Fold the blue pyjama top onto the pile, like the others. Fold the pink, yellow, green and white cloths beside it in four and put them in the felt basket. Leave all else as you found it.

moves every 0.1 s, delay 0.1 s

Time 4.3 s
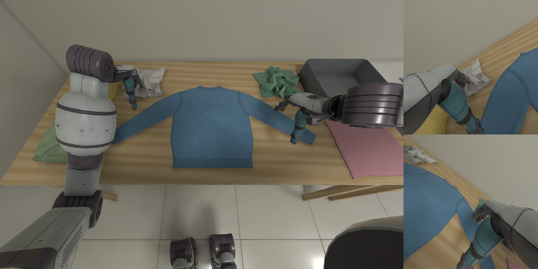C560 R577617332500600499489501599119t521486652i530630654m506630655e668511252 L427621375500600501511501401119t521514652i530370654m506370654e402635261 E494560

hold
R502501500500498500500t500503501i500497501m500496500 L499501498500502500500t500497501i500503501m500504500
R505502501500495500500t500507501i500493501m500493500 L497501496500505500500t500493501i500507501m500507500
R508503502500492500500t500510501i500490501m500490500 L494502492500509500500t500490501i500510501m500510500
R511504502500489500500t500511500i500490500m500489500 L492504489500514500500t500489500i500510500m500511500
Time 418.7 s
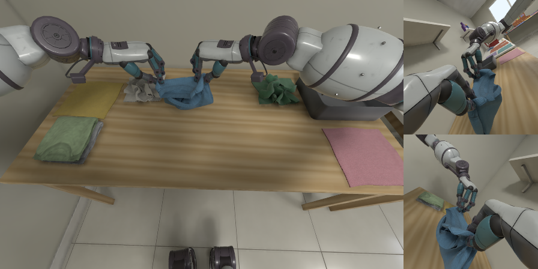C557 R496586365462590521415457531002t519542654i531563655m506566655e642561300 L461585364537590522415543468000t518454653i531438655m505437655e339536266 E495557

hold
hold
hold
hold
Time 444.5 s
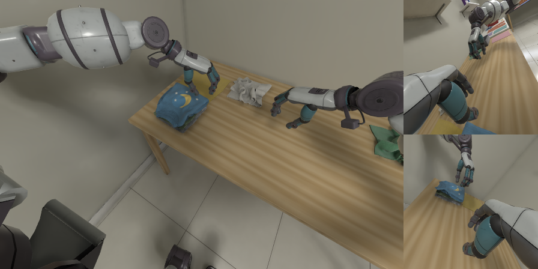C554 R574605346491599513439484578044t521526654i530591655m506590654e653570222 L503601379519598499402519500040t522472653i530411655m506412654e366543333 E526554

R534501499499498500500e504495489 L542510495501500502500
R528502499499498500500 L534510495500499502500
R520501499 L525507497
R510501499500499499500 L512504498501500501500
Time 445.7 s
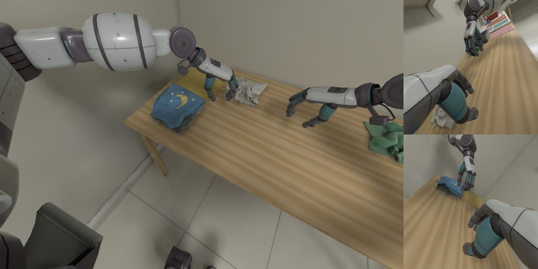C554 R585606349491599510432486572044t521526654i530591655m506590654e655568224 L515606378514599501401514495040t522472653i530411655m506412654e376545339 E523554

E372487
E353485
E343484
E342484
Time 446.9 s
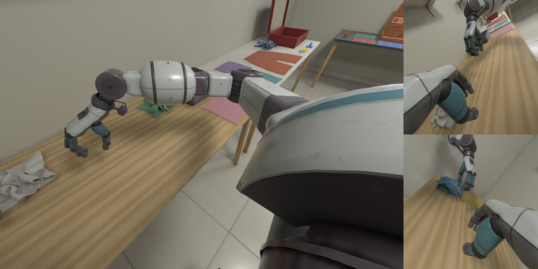C546 R402609338488599493417486446044t521526654i530591655m506590654e537570384 L361609274501599514487514402040t522472653i530411655m506412654e375547131 E443546

hold
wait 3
B500498500
B500497500
B500495500
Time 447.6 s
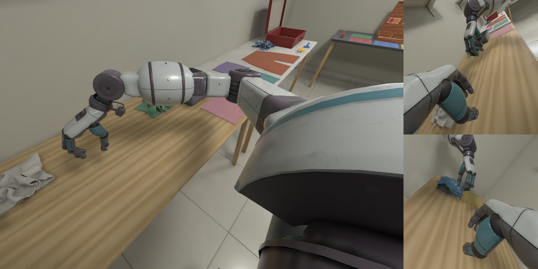C546 R401609337488599493417486446044t521526654i530591655m506590654e536570385 L361609273501599514488514402040t522472653i530411655m506412654e375547130 E443546

B499493499
B499492499
B499490499
B499488500
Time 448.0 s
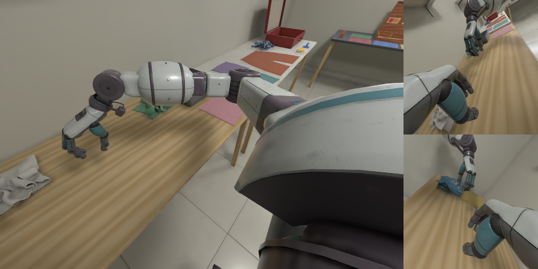C546 R401609337488599493417486446044t521526654i530591655m506590654e536570384 L361609273501599514488514402040t522472653i530411655m506412654e375547129 E443546

B498487500
B498485499
B498483498
B498482499
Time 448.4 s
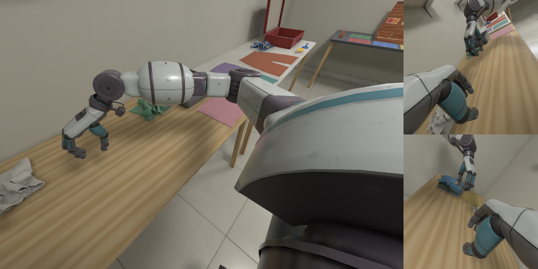C546 R401609337488599493417486446044t521526654i530591655m506590654e535570384 L361609273501599514488514402040t522472653i530411655m506412654e375547129 E443546

B498481499
B497479499
B497477499
B497475499
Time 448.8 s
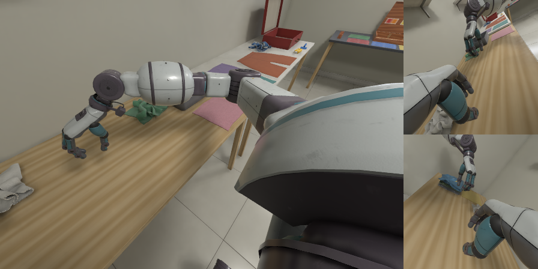C546 R401609337488599493417486446044t521526654i530591655m506590654e535570384 L361609273501599514488514402040t522472653i530411655m506412654e375547129 E443546

B497474498
B497473498
B497472498
B497471499
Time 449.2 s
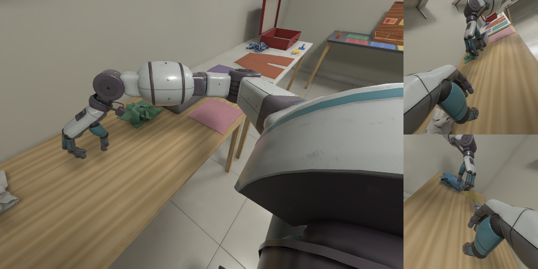C546 R401609337488599493417486446044t521526654i530591655m506590654e535570383 L361609273501599514488514402040t522472653i530411655m506412654e374547129 E443546

B496469498
B496468498
B496467498
B496466498
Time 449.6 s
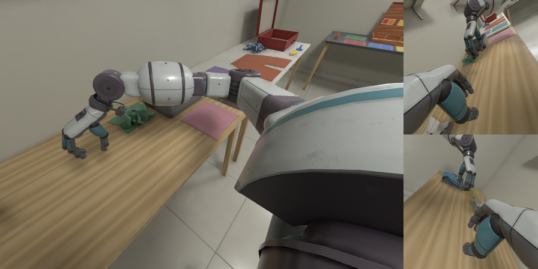C546 R401609337488599493417486446044t521526654i530591655m506590654e535570383 L361609273501599514488514402040t522472653i530411655m506412654e374547128 E443546

B496465498
B496464498
B496463498
B495462498
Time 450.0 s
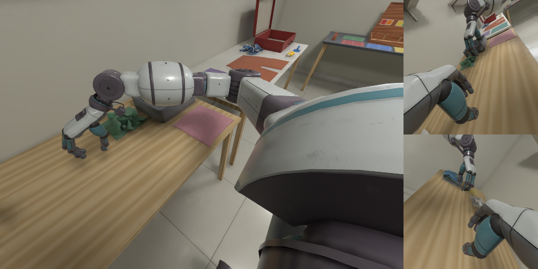C546 R401609337488599493417486446044t521526654i530591655m506590654e535570383 L361609273501599514488514402040t522472653i530411655m506412654e374547128 E443546

B495461498
B495461498
B495461497
B495460497
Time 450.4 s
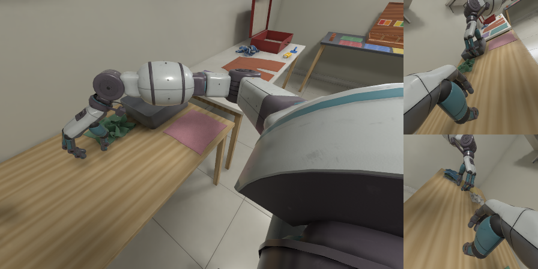C546 R401609337488599493417486446044t521526654i530591655m506590654e534570383 L361609273501599514488514402040t522472653i530411655m506412654e374547128 E443546

B496459498
B496459498
B495459498
B495458497
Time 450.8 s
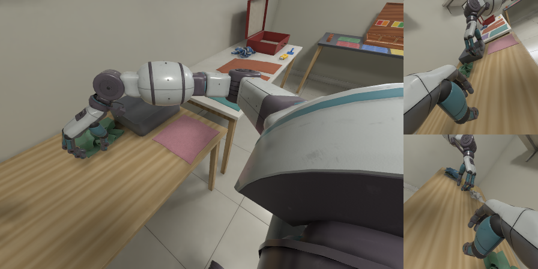C546 R401609337488599493417486446044t521526654i530591655m506590654e534570383 L361609273501599514488514402040t522472653i530411655m506412654e374547128 E443546

B495458497
B495458497
B495458498
B495458498
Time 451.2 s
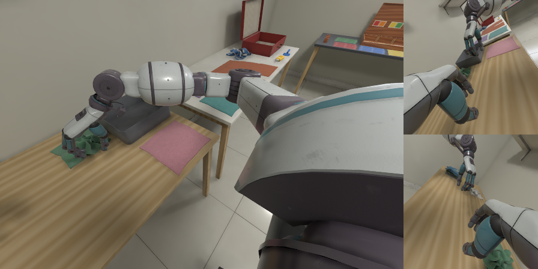C546 R401609337488599493417486446044t521526654i530591655m506590654e534570383 L361609273501599514488514402040t522472653i530411655m506412654e374547128 E443546

B495459498
B495459498
B495459498
B495459497
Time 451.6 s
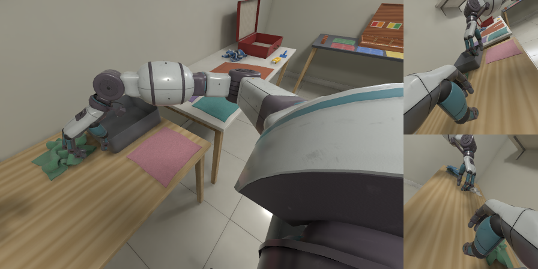C546 R401609337488599493417486446044t521526654i530591655m506590654e535570383 L361609273501599514488514402040t522472653i530411655m506412654e374547128 E443546

B495460497
B495460498
B496460498
B496461498
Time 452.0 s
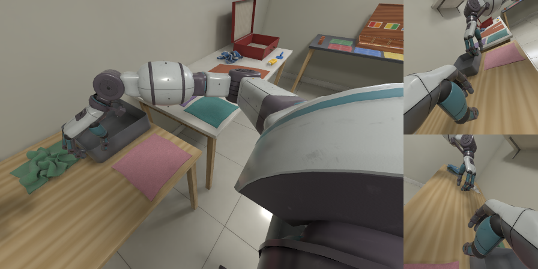C546 R401609337488599493417486446044t521526654i530591655m506590654e535570383 L361609273501599514488514402040t522472653i530411655m506412654e374547128 E443546

B495462497
B495463498
B496464498
B496465498
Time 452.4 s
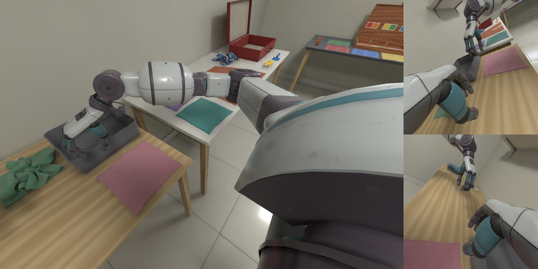C546 R401609337488599493417486446044t521526654i530591655m506590654e535570383 L361609273501599514488514402040t522472653i530411655m506412654e374547128 E443546

B496466498
B496467498
B496468498
B496469498
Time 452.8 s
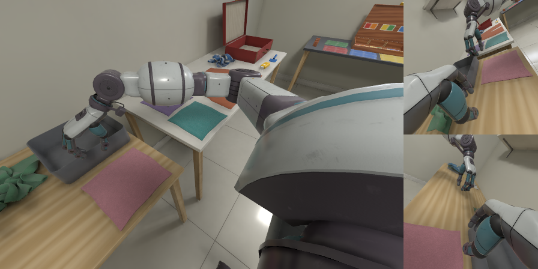C546 R401609337488599493417486446044t521526654i530591655m506590654e535570383 L361609273501599514488514402040t522472653i530411655m506412654e374547128 E443546

B497470498
B497471498
B497472499
B497474499
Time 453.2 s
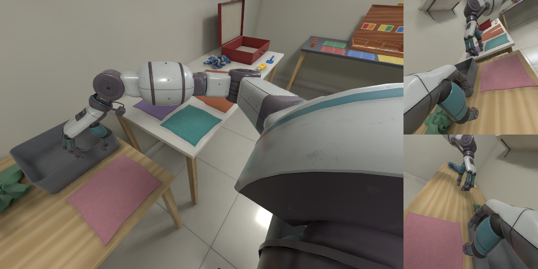C546 R401609337488599493417486446044t521526654i530591655m506590654e535570383 L361609273501599514488514402040t522472653i530411655m506412654e374547128 E443546

B497475499
B497477498
B497479499
B498480499
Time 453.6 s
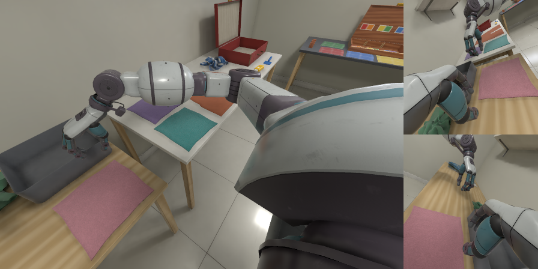C546 R401609337488599493417486446044t521526654i530591655m506590654e535570384 L361609273501599514488514402040t522472653i530411655m506412654e374547129 E443546

B498481499
B498483499
B498485499
B498486499
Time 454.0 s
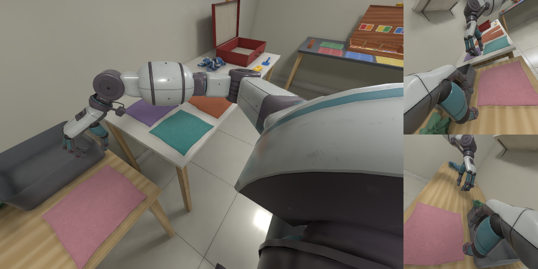C546 R401609337488599493417486446044t521526654i530591655m506590654e535570384 L361609273501599514488514402040t522472653i530411655m506412654e375547129 E443546

B498488499
B499490499
B499491499
B499493500
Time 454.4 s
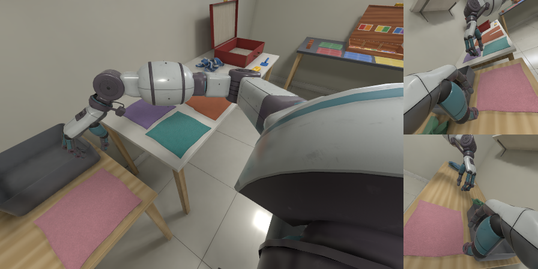C546 R401608337488599493417486446044t521526654i530591655m506590654e535570384 L361608273501599514488514402040t522472653i530411655m506412654e375547129 E443546

B500495500
B500497500
hold
hold
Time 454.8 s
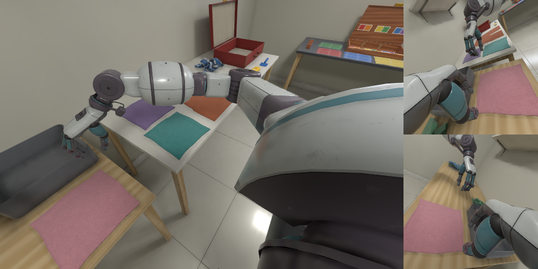C546 R401609337488599493417486446044t521526654i530591655m506590654e536570384 L361609273501599514488514402040t522472653i530411655m506412654e375547130 E443546

hold
hold
hold
E503501
E521501
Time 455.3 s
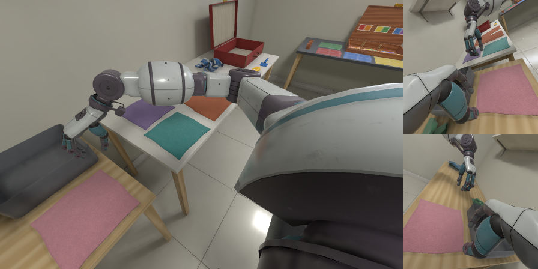C546 R401609337488599493417486446044t521526654i530591655m506590654e536570384 L361609273501599514488514402040t522472653i530411655m506412654e375547130 E443546

E551503
E585504
E615506
E634507
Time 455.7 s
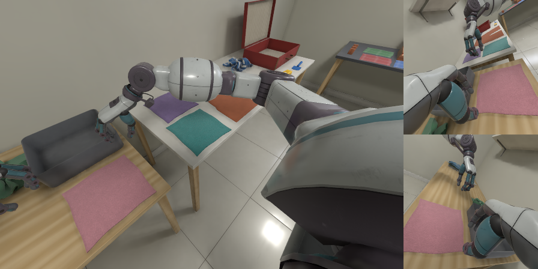C546 R427608357487599496407486466044t521526654i530591655m506590654e569570372 L374608304504599513466514407040t522472653i530411655m506412654e355547161 E456546

E639507
E630507
E608505
E574504
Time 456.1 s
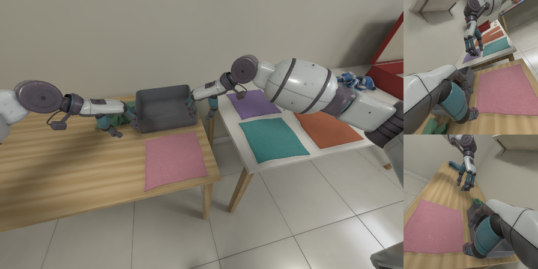C548 R506608376487599503403486522044t521526654i530591655m506590654e634570312 L433608361511599509421514440040t522472653i530411655m506412654e339547251 E489548

hold
hold
hold
hold
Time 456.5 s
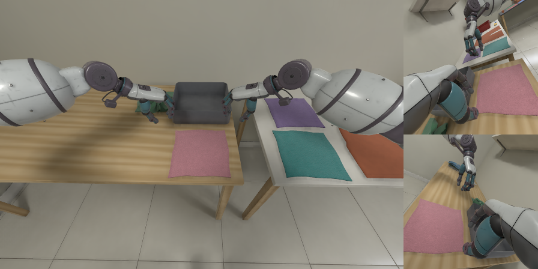C549 R533608373487599506409486540044t521526654i530591655m506590654e647569285 L458608371512599506411514456040t522472653i530411655m506412654e345546281 E500549

hold
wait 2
R499500501500503500500t500503500i500499500 L501500501500497500500
R498500502499506500500t500502500i500498500m500498500 L502500502499494500500
R497501503499509499500 L503501503499491501500
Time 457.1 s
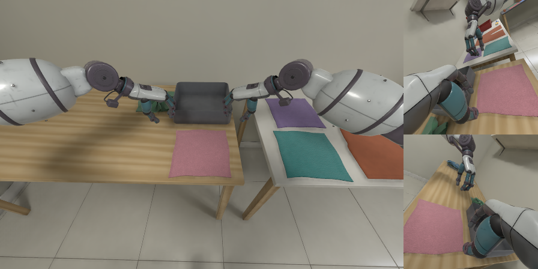C549 R533608373488599506411486543043t521527654i530590655m506590654e647569285 L459608372512599506412514454040t522472653i530411655m506412654e346546282 E500549

R496503505499512499500 L504503505499488501500
R495505505498513499500i500499500 L505505505499487501500
R495506505498514499500 L505506505499487501500
R495507505499514499500 L505507505499487502500
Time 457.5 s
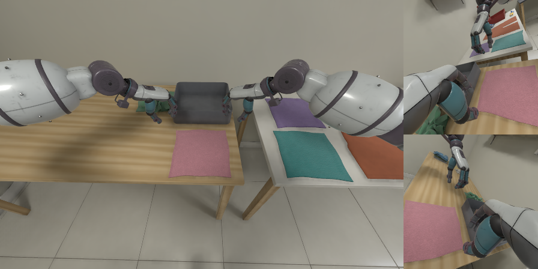C549 R532609375490599505419489558041t521527654i530588655m506588654e646570286 L461609373510599506421511440040t522472653i530411655m506412654e346545283 E500549

R495508505499513498500 L505508506499487502500
R496510506499513498500 L506509506499487501500e506499509
R496511506499514499500 L505511506499487501500e507502509
R495513505499514499500 L505512506499487502500
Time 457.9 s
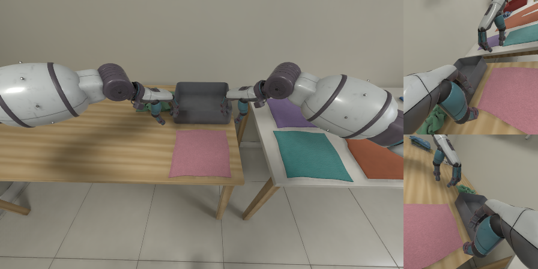C549 R530613377493600505433492574040t521527654i530588655m506588654e644571288 L463613376507600505434508425040t522472653i530411655m506412654e349546286 E500549

R495513505499513498500 L506513505499487502500
R495515506499513498500 L506515505499487501500
R495515506499513499500 L505516506499487501500
R496517506498513499500e490509508 L505517507499487502500
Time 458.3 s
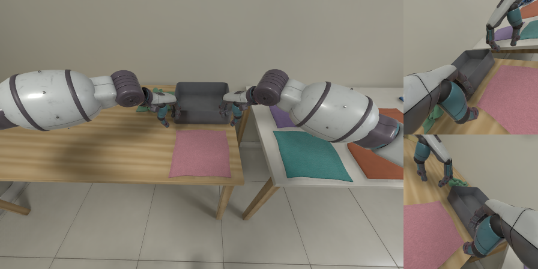C549 R528619380496600504449495586040t521527654i530588655m506588654e640576291 L465619378504600504450505414040t522472653i530411655m506412654e352549291 E500549

R496518506498513498500e488509509 L506517507499487502500
R495518506499514498500e487511509 L506517506499487501500
R495519506499514498500 L506519506499487501500
R496520506499513498500 L506520506498487502500e516510515
